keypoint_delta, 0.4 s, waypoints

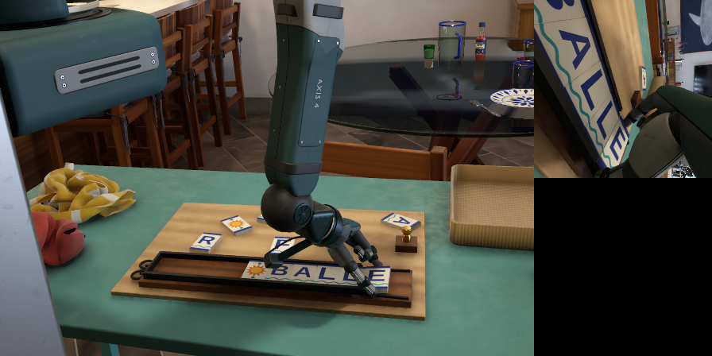R 139 551 861, 57 80 -16, 27 0 96, 44, tips 15 6 125, 14 87 126, 7 44 66. Base. Camera 590, -3 39 92, 100 7 0

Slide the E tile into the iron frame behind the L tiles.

R500500500501500504498500495t500500500i500500500m500500500 B500500500
